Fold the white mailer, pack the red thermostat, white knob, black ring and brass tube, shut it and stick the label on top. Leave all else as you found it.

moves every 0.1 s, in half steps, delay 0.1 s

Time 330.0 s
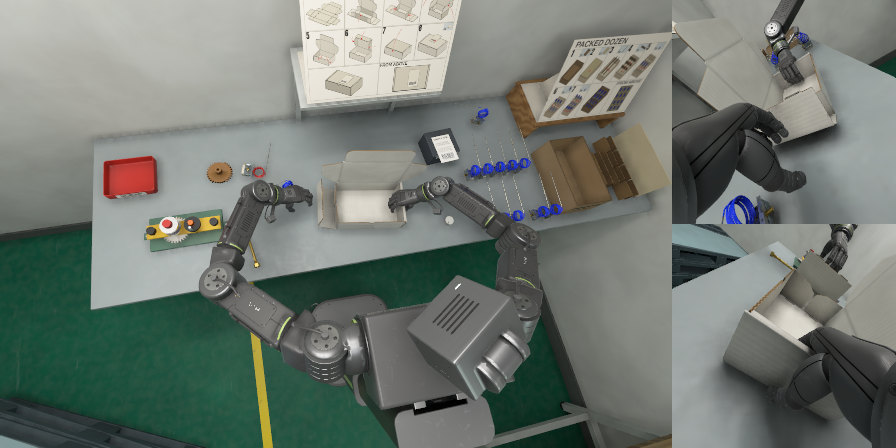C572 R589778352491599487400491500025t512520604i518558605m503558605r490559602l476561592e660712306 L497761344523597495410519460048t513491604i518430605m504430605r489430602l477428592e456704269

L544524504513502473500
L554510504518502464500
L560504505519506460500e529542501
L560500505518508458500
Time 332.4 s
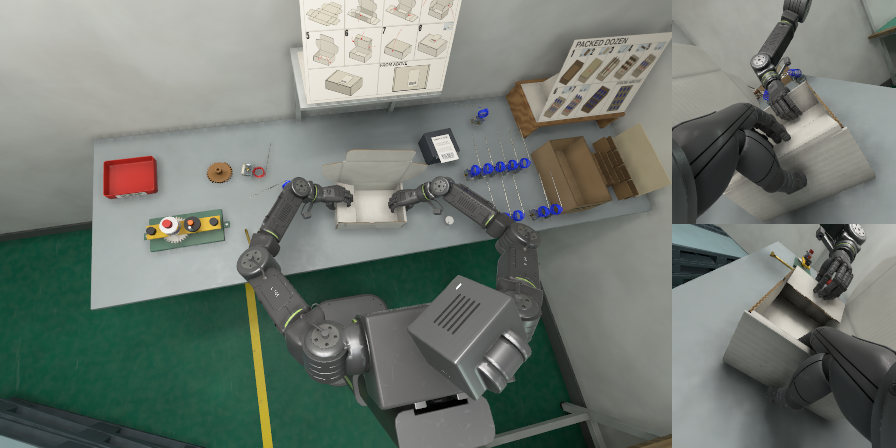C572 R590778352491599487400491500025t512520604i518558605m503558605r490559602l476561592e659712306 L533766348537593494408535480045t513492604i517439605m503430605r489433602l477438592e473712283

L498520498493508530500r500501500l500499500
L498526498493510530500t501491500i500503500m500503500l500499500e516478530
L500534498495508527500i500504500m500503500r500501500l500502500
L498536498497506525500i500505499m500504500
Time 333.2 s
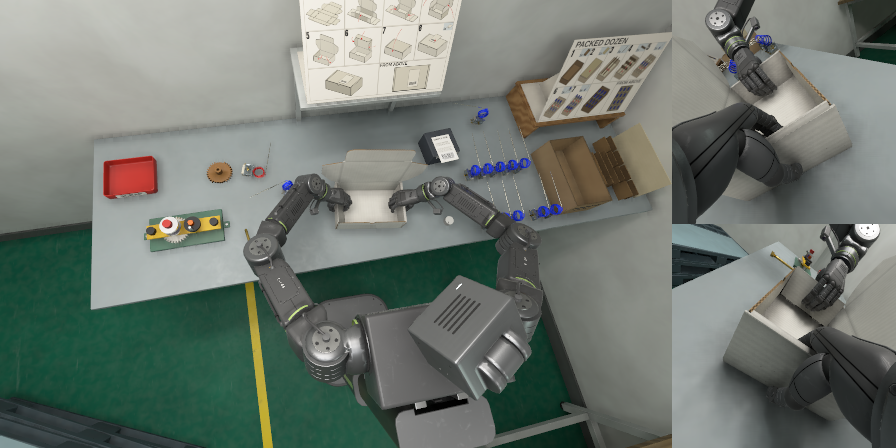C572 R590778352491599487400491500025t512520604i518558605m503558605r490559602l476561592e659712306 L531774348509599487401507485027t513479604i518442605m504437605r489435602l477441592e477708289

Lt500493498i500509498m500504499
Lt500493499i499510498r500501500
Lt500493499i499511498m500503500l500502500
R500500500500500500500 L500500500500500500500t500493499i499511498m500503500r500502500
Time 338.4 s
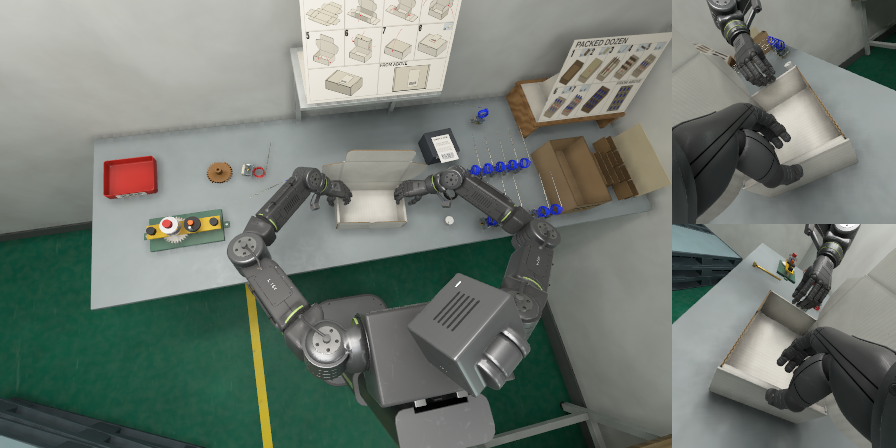C572 R590758352492599486401493509031t512517604i518561606m503561605r490562602l477564592e667703306 L530757348510599488403507478032t513483604i518439605m503439605r490438602l477437591e468700287

hold
hold
R501498496 L497500496
hold
hold
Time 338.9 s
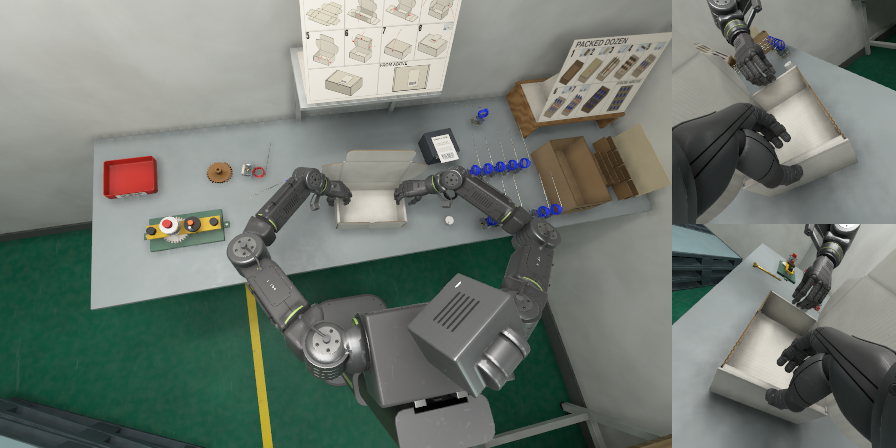C572 R590758352492599486401493509031t512517604i518561606m503561605r490562602l477564592e667703305 L530758348510599488403507478032t513483604i518439605m503438605r490438602l477437591e468700286

R499498496
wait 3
Lt500503501i500496501m500498501
Lt500511502i500487502m500491502r500495501l500498501
Lt500520501i500478501m500482502r500487501l500491500
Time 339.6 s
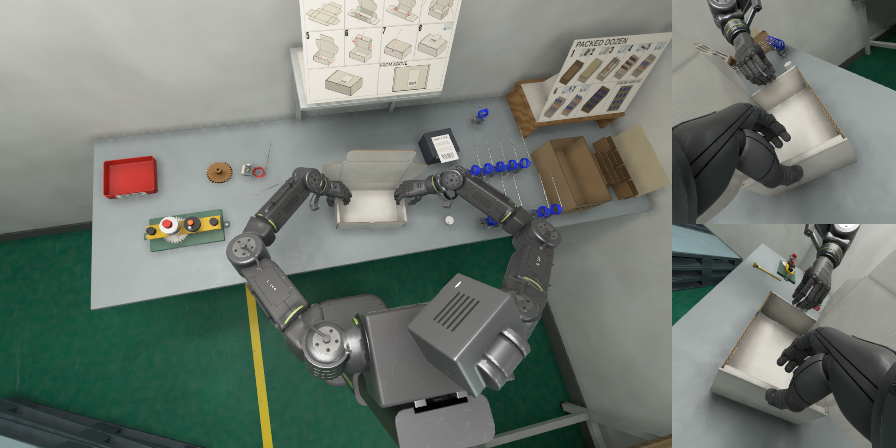C572 R590757352492599486401493509031t512517604i518561606m503561605r490562602l477564592e667703305 L530758348510599488403507478040t512487605i518433606m503436606r490437603l477436592e468700286

Lt500523498i500479498m500478500r500482501l500485498
Lt500517497i500486497m500481498r500480499l500480495
Lr500484498
hold
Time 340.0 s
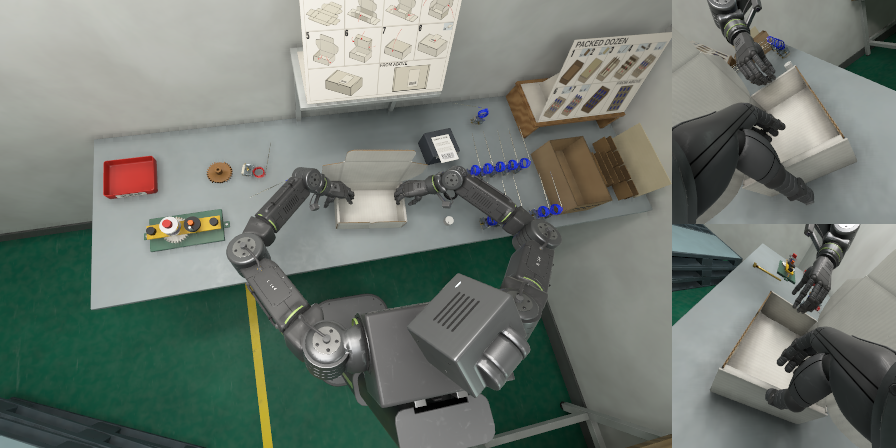C572 R590757352492599486401493509031t512517604i518561606m503561605r490562602l477564592e667703305 L530758348510599488403507478081t512509604i518413605m503412605r490414603l476415588e468700286

Ll500497498
hold
R501494496t500497500i500503500m500503500r500503500l500503500 L497494496500498500500t500493501i500503500m501504500r500503500l500503501
R516472489502506500500t500491500i500508500m500508500r500508500l501506500 L478472492500490500500t500489501i500509500m501509500r500509500l500505503
R535450479504512501500t500490500i500510500m500510500r500510500l500509500 L453450489502480500500t500492501i500511500m500513500r500513500l500505502
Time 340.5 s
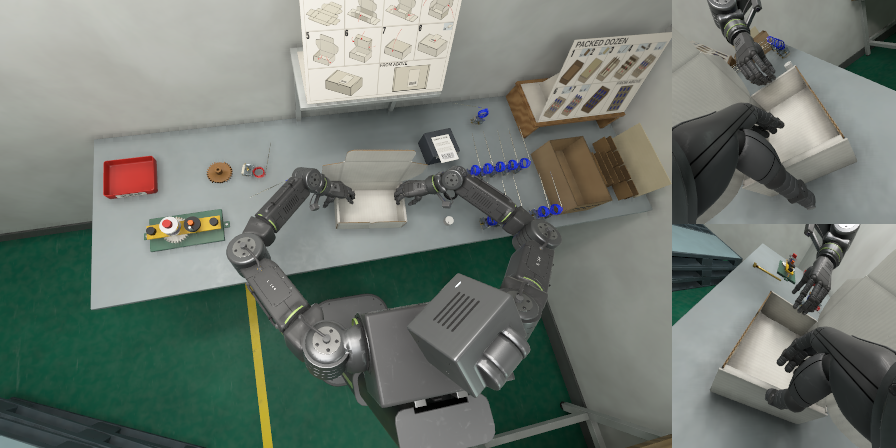C572 R590757351492599486401493509034t512516604i518563606m503563605r490564602l477565592e668702305 L529757348510599488403507477080t513507604i518415606m503413605r490412602l477418589e467700286

R562454464506522501500t500492500e572454450 L419454481504468501500t500495500i500508499m500506500r500510500l500504502
R584470451509532502500l500504500 L392470476504456501500t500495500i500502499m500505500l500502501
R601488442511538502500 L373488473504448501500t500494500i500501500m500502500r500502500l500502501
R606496439511540502500 L366496473507446503500t501485500i500507500m500505500e436474408
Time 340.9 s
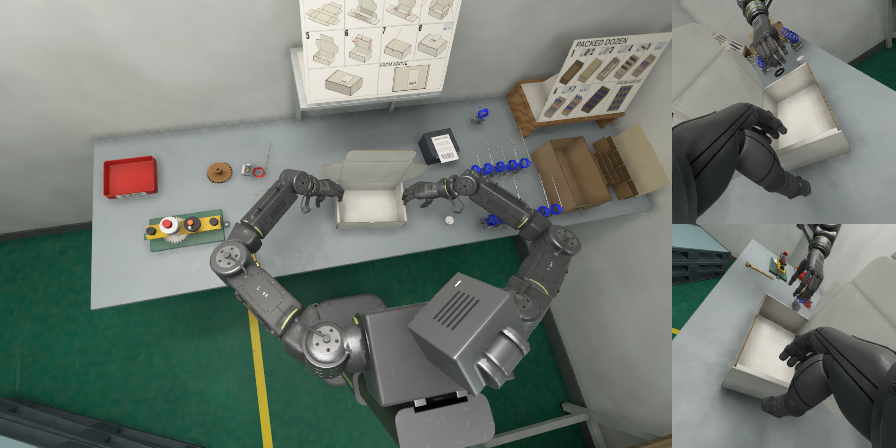C572 R600751346489599491403492523052t512507604i518571606m503572605r490572602l477574592e682694293 L516751346511599492409507459062t513498604i518424605m503423605r490424602l477422591e455695274

R608498439511538502500 L365498473507444503500t500499500i500501500m500502500e442466407
R603498444509536502500l500501499 L363500473507444503500t500503500i500499500
R573498458507526503500 L363500475507444503500
Rl500502499 L365500473505446503500
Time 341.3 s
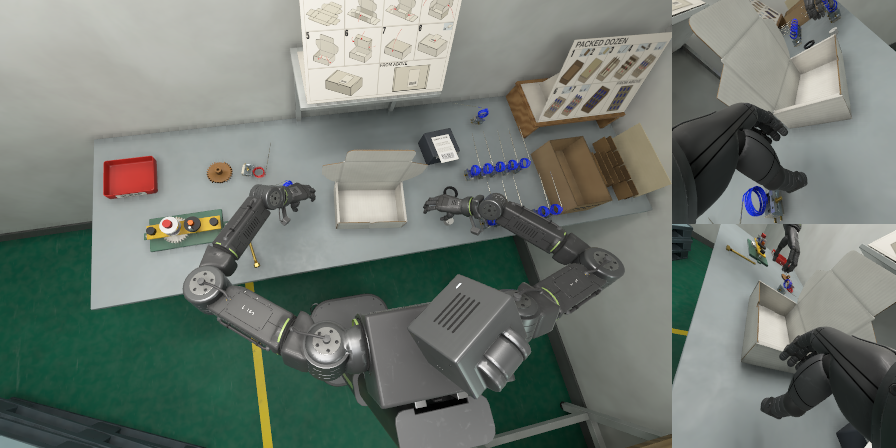C572 R618750337487599500410488542052t512507604i518572606m503572605r490572602l477574592e693681277 L494751342511599500426508433056t513495605i518426605m503425605r490424602l477423591e446690258

L365498475505446503500
L365498475505444503500
L365498475507444503500
L365498473507444505500
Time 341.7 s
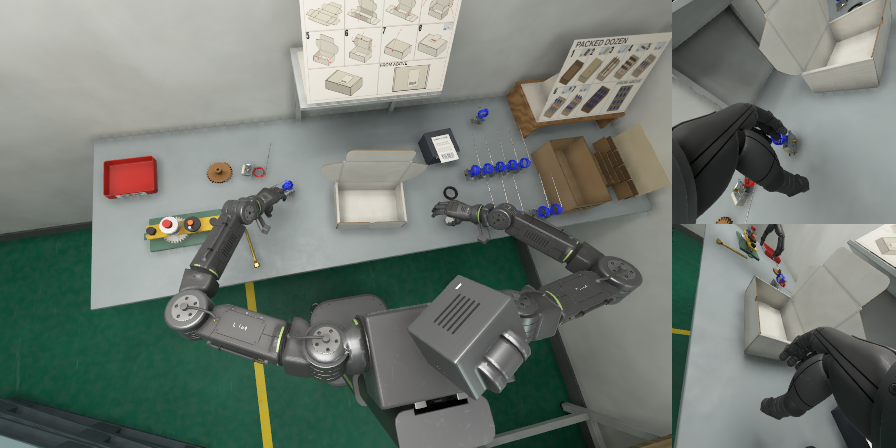C572 R620750335486599502412487546053t512506604i518572606m503572605r490572602l477573592e693680275 L471751339509599506451509413058t513496605i518425605m503425605r490424602l477423591e442686246

R502498498 L366498473507444505500
L366498473507444505500
L367500474507444503500
L365500475507444503500
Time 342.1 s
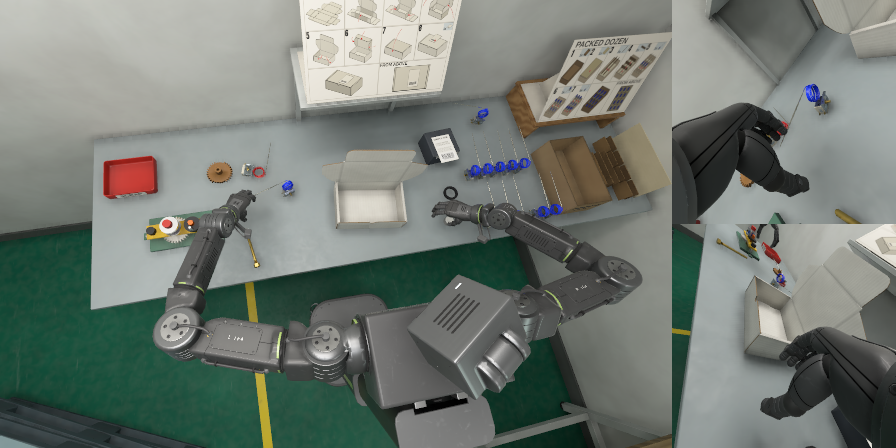C572 R621750335487599502412487546053t512506604i518572606m503572605r490572602l478573592e693680275 L449750335504599512481512403058t513496605i518425605m503425605r490424602l477423591e440682238

L365498475507444503500
L373498475505448503500
L409498481505462503500
hold
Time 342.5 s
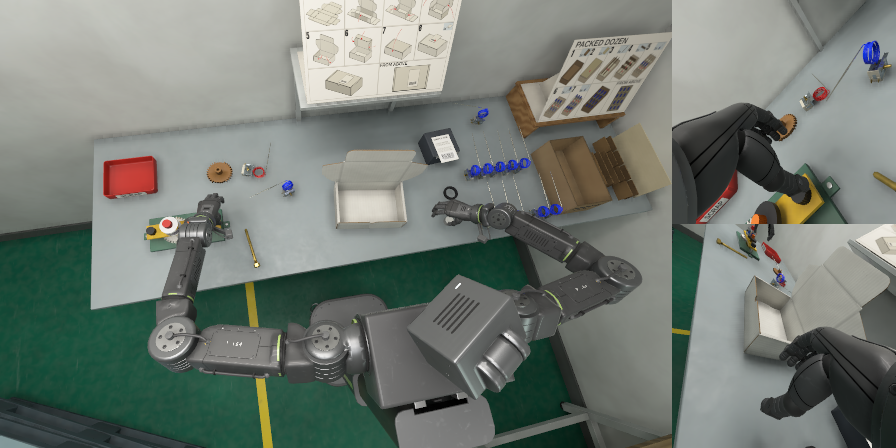C572 R620750335487599502412487546053t512506604i518572606m503572605r490572602l478573592e693680275 L427751332499599515511515402058t513496605i518425605m503425605r490424602l477423591e440681235

hold
hold
hold
hold
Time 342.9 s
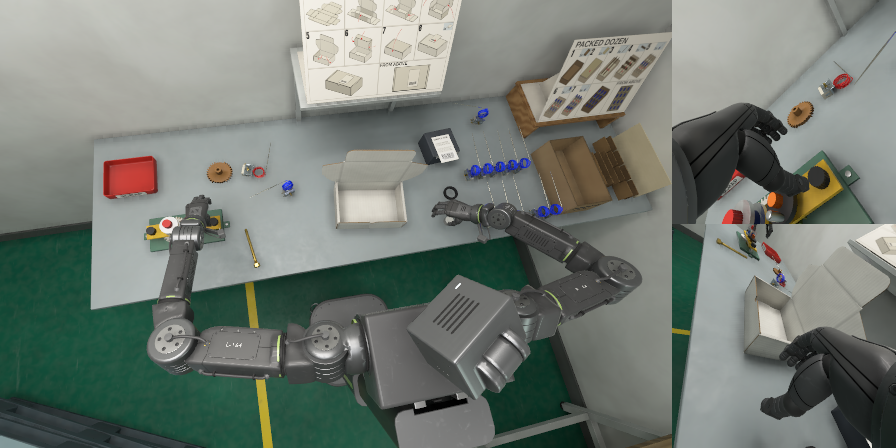C572 R621750335487599502412487546053t512506604i518572606m503572605r490572602l478573592e693680275 L423750331497599516517516403058t513496605i518425605m503425605r490424602l477423591e440681234

hold
hold
L502498500
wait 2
B503501495
B512502481
B524504464
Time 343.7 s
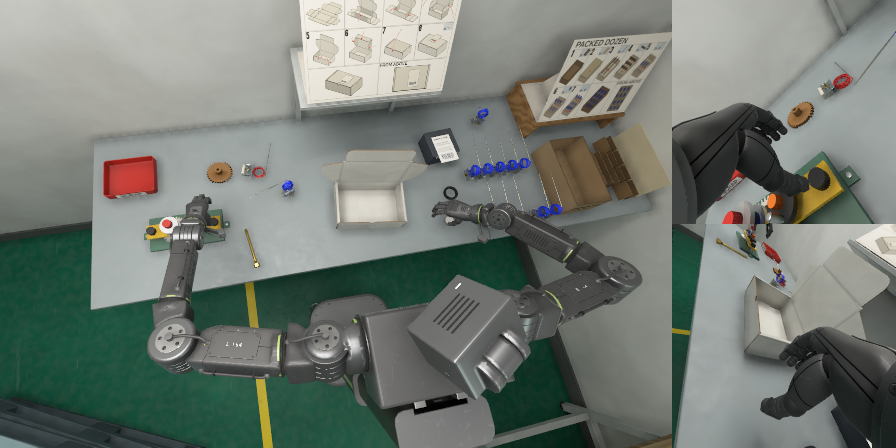C572 R621750335487599502413487547053t512506604i518572606m503572605r490572602l478573592e694680275 L424750333497599516516517403058t513496605i518425605m503425605r490424602l477423591e440681240

L501502508498500500500 B534505450
B539505442
B538505443
B532504452
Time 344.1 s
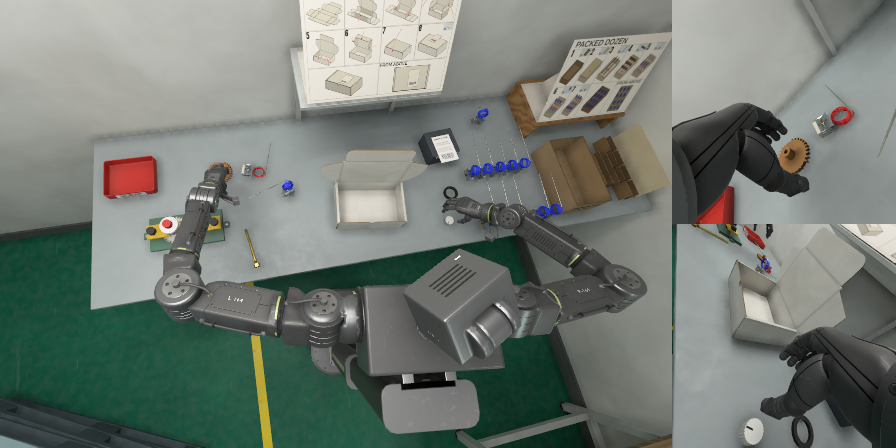C572 R633750341487599504421487560053t512506604i518572606m503572605r490572602l478573592e696680269 L438751370500599516500516401058t513496605i518425605m503425605r490424602l477423591e439681277

B521503468
B509501486
hold
L500496490
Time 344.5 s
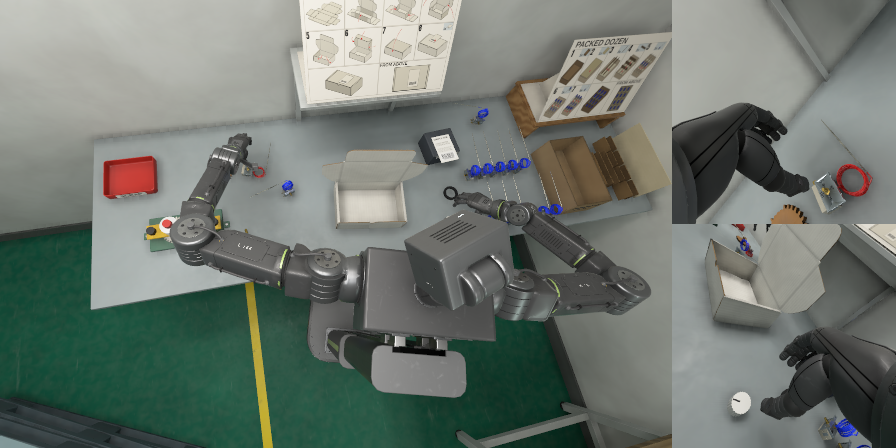C572 R640750343487599505426487566053t512506604i518572606m503572605r490572602l478573592e696679267 L448750388501599516492516402058t513496605i518425605m503425605r490424602l477423591e441680289

hold
hold
hold
hold
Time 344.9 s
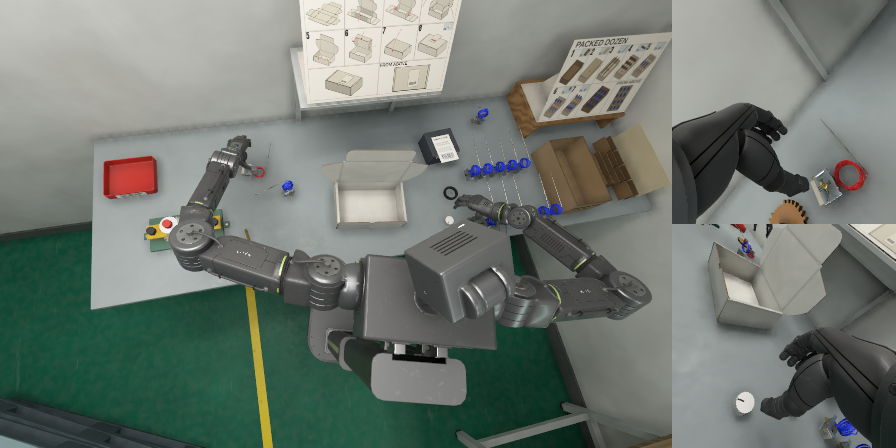C572 R640750343487599505426487566053t512506604i518572606m503572605r490572602l478573592e696680267 L448751387501599516492516402058t513496605i518425605m503425605r490424602l477423591e441681290

hold
hold
hold
hold
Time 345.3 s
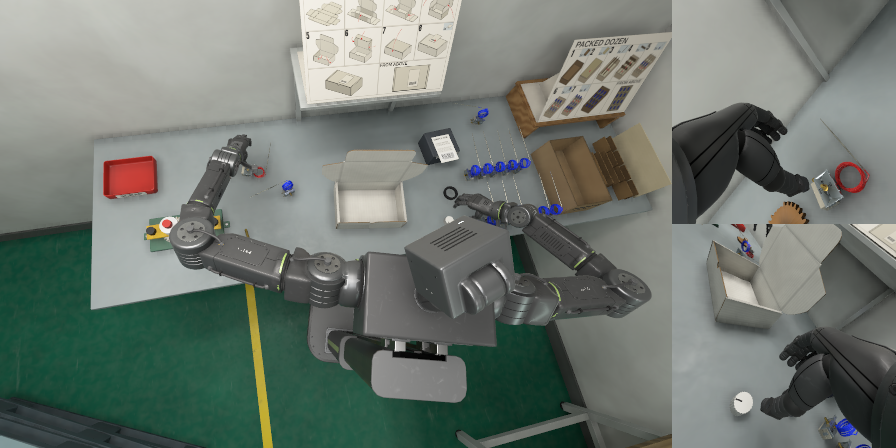C572 R640750342487599505426487566053t512506604i518572606m503572605r490572602l478573592e696680267 L448750387501599516492516402058t513496605i518425605m503425605r490424602l477423591e441681289

hold
L488514492498498500500
L476532482494498501500
L476554482492498500500
